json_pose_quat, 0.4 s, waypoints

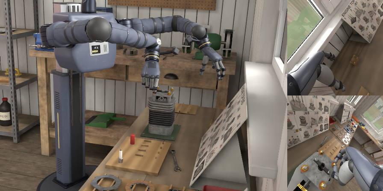R 492 -27 175, 1 0 -100, 61 -79 1, 1, tips 14 35 106, 19 57 108, 7 45 63, -10 43 56, -22 41 51. L 555 331 208, -1 0 -100, -100 4 1, 94, tips 15 8 124, 24 -101 125, 6 -101 125, -10 -41 66, -21 -39 60. Base. Camera 1395 -1182 608, -61 74 -29, 76 65 4
{"right": {"position": [0.492, -0.027, 0.175], "rotation": [0.002, 0.946, 0.324, 0.003], "gripper": 0.001, "thumb": [0.014, 0.035, 0.106], "index": [0.019, 0.057, 0.108], "middle": [0.007, 0.045, 0.063], "ring": [-0.010, 0.043, 0.056], "little": [-0.022, 0.041, 0.051]}, "left": {"position": [0.555, 0.331, 0.208], "rotation": [0.003, 0.693, -0.721, -0.001], "gripper": 0.094, "thumb": [0.015, 0.008, 0.124], "index": [0.024, -0.101, 0.125], "middle": [0.006, -0.101, 0.125], "ring": [-0.010, -0.041, 0.066], "little": [-0.021, -0.039, 0.060]}, "base": [0.000, 0.000, 0.000]}

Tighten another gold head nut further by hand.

{"right": {"position": [0.492, -0.026, 0.174], "rotation": [0.001, 0.946, 0.323, 0.003], "gripper": 0.009, "thumb": [0.014, 0.028, 0.107], "index": [0.018, 0.064, 0.108], "middle": [0.007, 0.044, 0.065], "ring": [-0.010, 0.043, 0.057], "little": [-0.021, 0.041, 0.051]}, "left": {"rotation": [0.004, 0.693, -0.721, -0.001], "thumb": [0.015, 0.007, 0.124], "little": [-0.021, -0.039, 0.059]}}
